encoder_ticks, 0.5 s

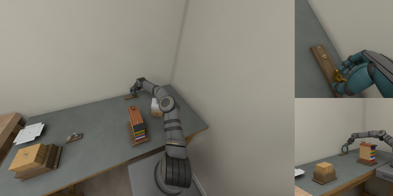R joints 27 68 56 53 -47 42 -8, 693 21 27, 0 0 -100, 93 36 0, 28, tips 13 19 104, 20 59 106, 6 60 105. Torso joints 475. Base. Camera 18 131 631, 68 -24 -69, -34 -94 0
2356,2824,2685,2656,1517,2524,1957,28,13,19,104,20,59,106,6,60,105,475,0,0,2048

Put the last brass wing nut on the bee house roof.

2356,2827,2683,2658,1516,2520,1957,13,13,28,104,20,53,106,6,51,105,475,0,0,2048
